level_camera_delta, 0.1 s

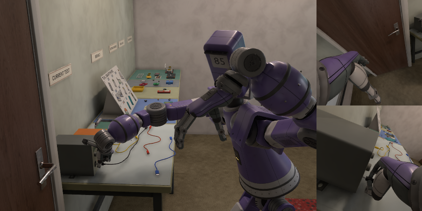R -288 701 1311, -26 97 3, 14 0 99, 1, tips 17 35 105, 19 56 108, 7 45 64, -10 42 57. L 103 313 721, 0 100 0, 98 0 18, 96, tips 15 12 123, 21 -106 124, 4 -106 125, -13 -107 122. Base. Camera 1667, -1 29 96, 100 2 0

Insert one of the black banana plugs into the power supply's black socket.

R494500500500500500499t504522486i505479484m500500500r500500499 L499500500 B500500500
